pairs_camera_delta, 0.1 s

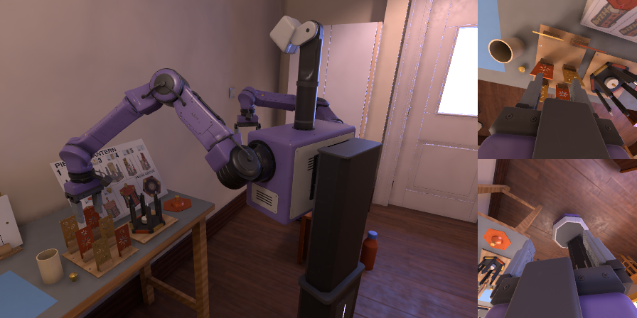R 40 -90 1285, -1 94 33, 98 -6 19, 94. L -481 176 848, -4 93 35, 44 -30 85, 54. Base. Camera 607, 1 -94 -33

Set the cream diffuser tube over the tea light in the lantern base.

R: position x=+0 y=+0 z=+0 rotation rx=+0.0 ry=+0.0 rz=-0.1 | L: position x=-41 y=+21 z=-54 rotation rx=-0.5 ry=-1.3 rz=-1.0 | base forward=+0 left=+0 turn_left=+0.0
